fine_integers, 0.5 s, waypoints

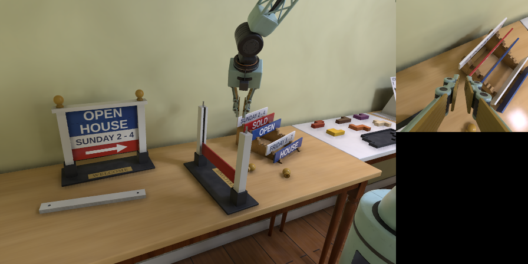R 172 -638 209, -27 -37 -89, -82 58 1, 15. Base. Camera 809 238 566, -41 -82 -40, -90 43 4
17177,-63833,20855,12407,-23950,2900,1500,0,0,0

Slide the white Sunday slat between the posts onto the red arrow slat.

-149,-74581,23536,5438,-25577,1598,1500,6,-6,0
